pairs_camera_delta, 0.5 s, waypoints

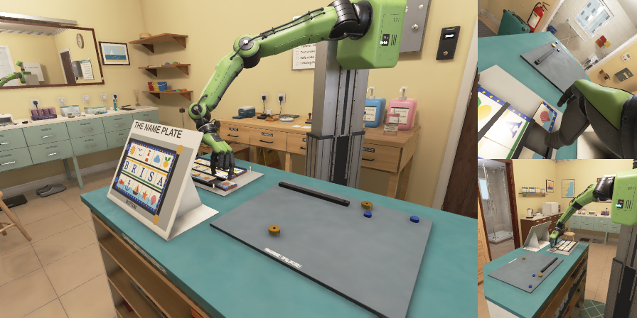R -59 48 849, -5 98 19, 73 16 -67, 42, tips 15 8 124, 15 85 125, 6 43 74, -10 40 66. Base. Camera 367, -3 -95 -32

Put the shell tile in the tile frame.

position x=+15 y=+32 z=+4 rotation rx=-1.8 ry=+1.0 rz=+4.8 grip=+1 thumb thumb_x=+0 thumb_y=+0 thumb_z=+0 index index_x=+0 index_y=+0 index_z=+0 middle middle_x=+0 middle_y=+0 middle_z=+0 ring ring_x=+0 ring_y=+0 ring_z=+0 | base forward=+0 left=+0 turn_left=+0.0
